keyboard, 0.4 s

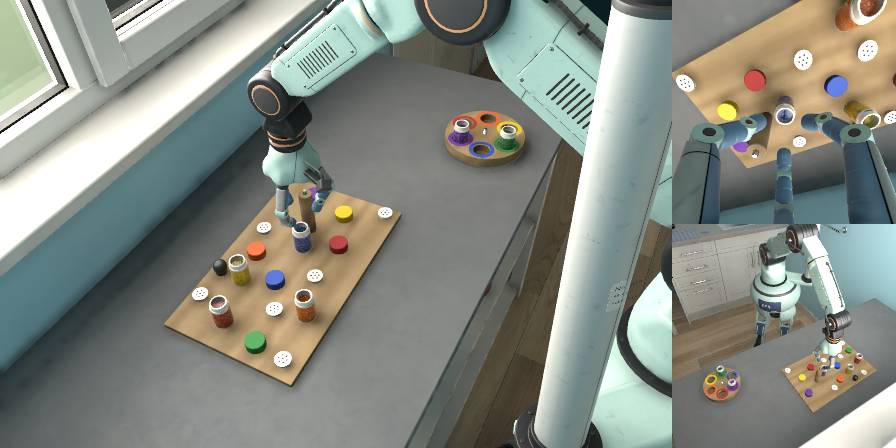R -113 739 754, 0 100 1, -99 0 -14, 45, tips 0 -31 146, 26 15 146, -27 15 147. Base. Camera 854, -5 72 69, 100 6 0

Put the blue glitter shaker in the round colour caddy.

> a2 f16 s1
